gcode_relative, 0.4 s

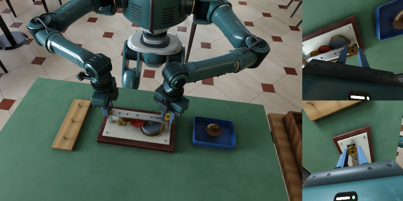R 494 -112 971, 0 0 -100, -100 7 0, 27. L 496 112 971, 0 0 -100, 53 85 0, 29. Base. Camera 924 87 1586, -62 -6 -78, -13 99 3

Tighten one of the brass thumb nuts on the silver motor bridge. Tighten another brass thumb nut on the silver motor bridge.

T1 G91 G1 X0.1 Y0.0 Z0.0 A0.0 B0.6 C24.7 S39.0
T2 G91 G1 X-0.2 Y0.3 Z0.1 A0.4 B-0.1 C24.3 S38.7
